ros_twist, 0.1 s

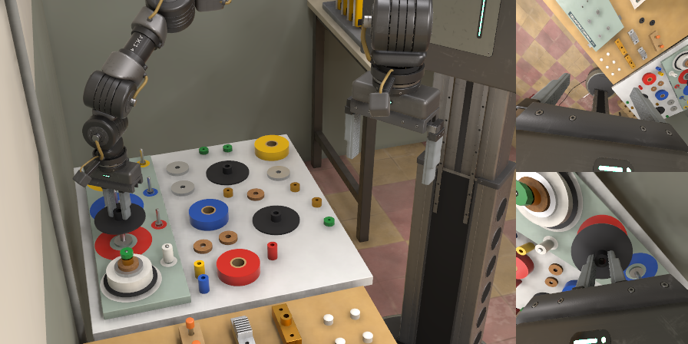R 579 -492 102, 0 0 -100, 29 -96 0, 23. L 603 142 468, 0 0 -100, 0 -100 0, 110. Base. Camera 1431 542 1041, -66 -51 -54, -60 80 -3

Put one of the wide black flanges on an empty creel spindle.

right_twist: {linear: {x: -0.001, y: -0.002, z: -0.110}, angular: {x: 0.00, y: 0.00, z: 0.00}}
right_gripper: {position: 0.015}
left_twist: {linear: {x: 0.000, y: 0.000, z: 0.000}, angular: {x: 0.00, y: 0.00, z: 0.00}}
left_gripper: {position: 0.110}
cmd_vel: {linear: {x: 0.000, y: 0.000}, angular: {z: 0.00}}
